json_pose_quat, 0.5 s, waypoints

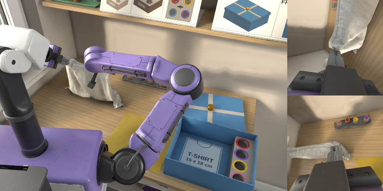R 544 -109 220, 73 -5 -68, -18 -98 -12, 3. L 614 111 205, 68 -25 -69, -66 21 -72, 4. Base. Camera -364 -311 841, 77 4 -64, 7 -100 1
{"right": {"position": [0.544, -0.109, 0.220], "rotation": [0.018, -0.911, 0.106, -0.397], "gripper": 0.003}, "left": {"position": [0.614, 0.111, 0.205], "rotation": [0.219, -0.536, 0.746, -0.328], "gripper": 0.004}, "base": [0.000, 0.000, 0.000]}

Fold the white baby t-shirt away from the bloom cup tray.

{"right": {"position": [0.507, -0.096, 0.189], "rotation": [0.024, -0.928, 0.112, -0.354], "gripper": 0.005}, "left": {"position": [0.577, 0.122, 0.173], "rotation": [0.191, -0.548, 0.761, -0.290], "gripper": 0.006}, "base": [0.000, 0.000, -0.001]}
